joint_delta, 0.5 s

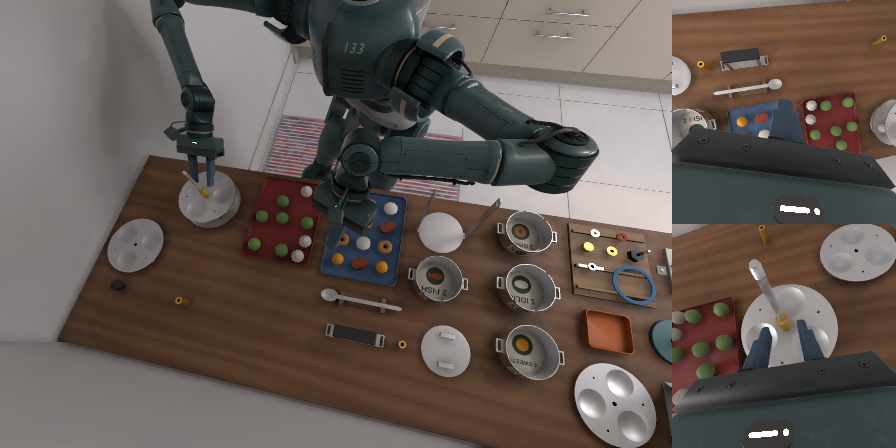R joints 108 49 -123 116 -131 35 62, 532 -140 116, 62 36 -70, 50 -87 0, 36. L joints 135 66 -119 125 -96 78 67, 449 291 244, 50 9 -86, 17 -99 0, 0. Torso joints 343. Base. Camera 568 455 833, -24 -29 -93, -67 74 -6

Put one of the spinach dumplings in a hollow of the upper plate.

R587438487482833463172506 L501500500499501501500500 T499 B500500500
